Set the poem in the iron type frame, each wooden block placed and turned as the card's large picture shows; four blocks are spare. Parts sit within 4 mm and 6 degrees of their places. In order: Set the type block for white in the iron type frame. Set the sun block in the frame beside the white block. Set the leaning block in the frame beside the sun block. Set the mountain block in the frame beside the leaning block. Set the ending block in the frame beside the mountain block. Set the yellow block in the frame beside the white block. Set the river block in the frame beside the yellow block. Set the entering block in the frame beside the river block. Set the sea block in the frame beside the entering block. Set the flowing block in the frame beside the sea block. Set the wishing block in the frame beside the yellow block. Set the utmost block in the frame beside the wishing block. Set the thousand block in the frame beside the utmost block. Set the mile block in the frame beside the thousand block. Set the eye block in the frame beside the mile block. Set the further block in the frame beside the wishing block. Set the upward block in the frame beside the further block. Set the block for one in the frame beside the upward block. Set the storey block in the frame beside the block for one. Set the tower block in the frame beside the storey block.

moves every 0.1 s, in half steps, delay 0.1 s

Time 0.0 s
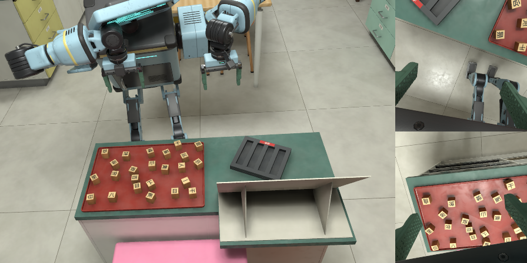C545 R418692507501600500599500512110e342651496 L505694504500600499401500489110e545635569

hold
B500501500
B501504502
B501507504
B502511505
B503515506
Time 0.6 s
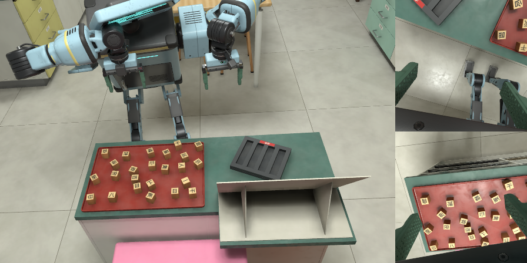C545 R420692506501600500599499512110e344651495 L507694504501600499401500488110e547635570

B503518508
B503521510
B504524512
B505527513
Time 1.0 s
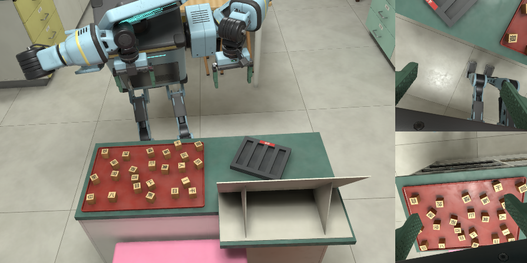C545 R430692506501600500599499515110e354651493 L517694506501600499401500486110e555635573

B505530514
B505532514
B506533515
B506535516
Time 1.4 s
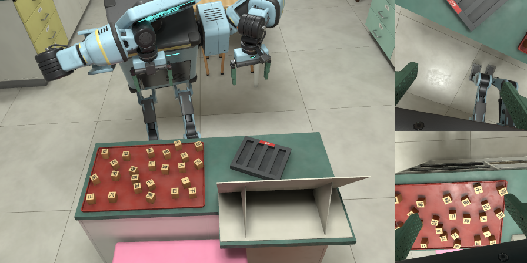C545 R447692506501600500598500519110e372651490 L534694510500600499402500482110e569635578

B506537517
B506538518
B507538518
B507539518
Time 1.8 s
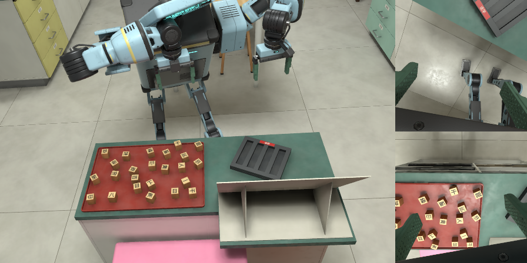C545 R467692507501600500597500524110e393651487 L554694515501600499403500477110e586635585

B506539518
B506538518
B506538518
B506537517
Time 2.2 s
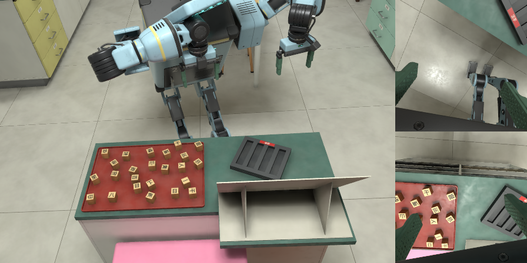C545 R490692510501600500596500529110e417651486 L576694522501600499404500472110e603635594

B506536516
B506534516
B506531515
B505529514
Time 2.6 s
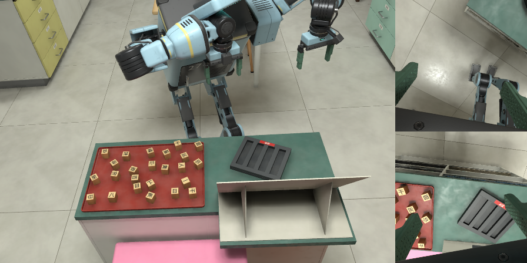C545 R510692513501600500594500534110e438651485 L595694530501600499406500467110e619635603

B504527512
B504525511
B504521510
B503518509
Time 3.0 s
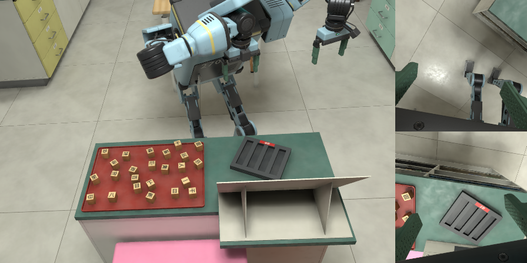C545 R525692516501600500593500537110e455651486 L610694536501600499407500463110e631635610

B503515507
B502511505
B501507503
B501504502
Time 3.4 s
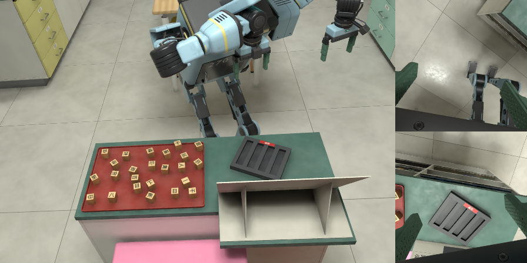C545 R534692518500600500592500539110e464651486 L618694540501600499408500461110e637635614

hold
hold
hold
hold
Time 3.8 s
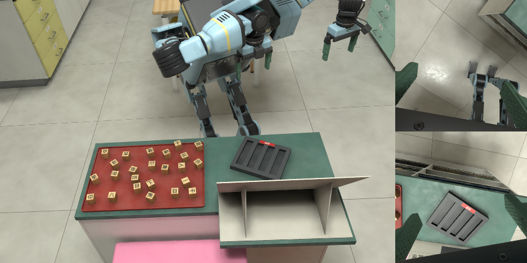C545 R535692518501600500592500540110e465651486 L619694540501600499408500461110e638635615

hold
R490504493500504500460
R473510486500510500460
R449518472500518500460
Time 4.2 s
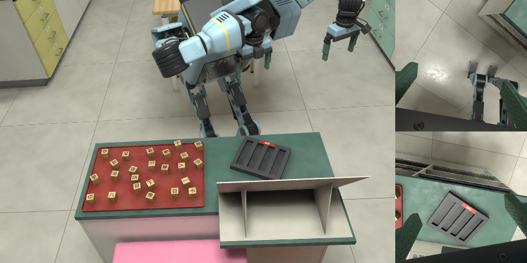C545 R534693518501600500592500539105e464651486 L619694541501600499408500461110e638635615

R427526458500524500460
R408534447500532500464e391530494
R397538442500536500500e378534504
R391538440500538500500e373540515
